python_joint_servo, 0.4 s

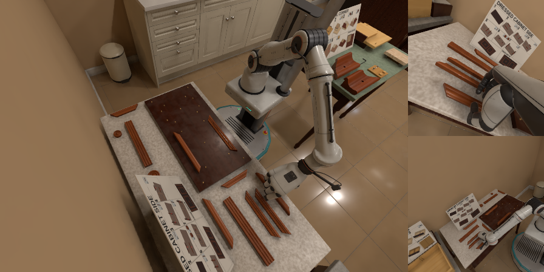R joints -63 37 88 -62 64 85, 471 528 20, -1 0 -100, 97 -23 -1, 13, tips 24 42 155, 24 92 157, 9 61 105, -14 57 94, -30 55 85. Torso joints 455. Base. Camera 907 449 873, -38 -35 -86, -76 64 7
arm.servo_j([-1.092, 0.644, 1.533, -1.090, 1.118, 1.491])
arm.gripper.move(0.013)
arm.move_thumb(0.024, 0.042, 0.155)
arm.move_index(0.024, 0.092, 0.157)
arm.move_middle(0.009, 0.061, 0.105)
arm.move_ring(-0.014, 0.057, 0.094)
arm.move_little(-0.030, 0.055, 0.085)
torso.move(0.455)
base.move(0.000, 0.000, 0.000)

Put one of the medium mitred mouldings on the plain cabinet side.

arm.servo_j([-1.099, 0.678, 1.513, -1.109, 1.123, 1.519])
arm.gripper.move(0.005)
arm.move_thumb(0.024, 0.047, 0.155)
arm.move_index(0.026, 0.085, 0.157)
arm.move_middle(0.009, 0.062, 0.105)
